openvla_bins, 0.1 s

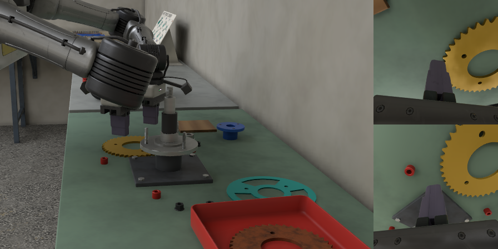R -161 13 1224, -1 96 29, 34 -27 90, 0. L -101 -14 1415, -3 97 24, -32 22 -92, 0. Base. Camera 418, 3 -96 -27

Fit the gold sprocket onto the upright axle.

128 133 130 128 128 128 0 128 128 128 128 128 128 0 128 128 128
